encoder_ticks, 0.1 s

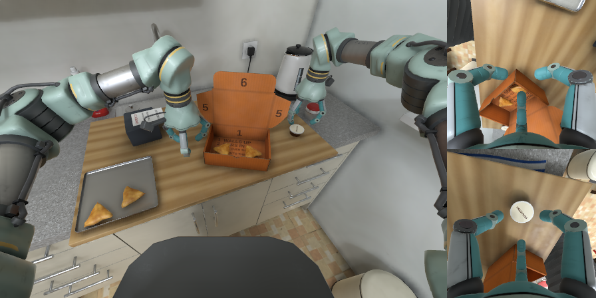R joints 106 25 -126 51 -88 94 -11, 650 -286 112, 0 0 -100, -100 -2 0, 70, tips 0 -43 147, 37 21 147, -37 21 147. L joints 88 27 -76 103 -136 130 93, 483 105 139, 1 0 -100, 42 91 0, 48, tips 0 32 133, 28 -16 133, -28 -16 133. Torso joints 400. Base. Head 0 47. Camera 108 0 525, 68 0 -73, 0 -100 0
3256,2330,619,2624,1044,3113,1924,70,0,-43,147,37,21,147,-37,21,147,3052,2360,1187,3218,502,3523,3112,48,0,32,133,28,-16,133,-28,-16,133,400,0,0,2048,2048,2582

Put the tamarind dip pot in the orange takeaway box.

3224,2335,626,2631,1041,3076,1945,70,0,-43,147,38,22,147,-38,21,147,3006,2477,1242,3359,478,3576,3329,48,0,31,133,28,-17,133,-28,-16,133,401,0,0,2048,2046,2581
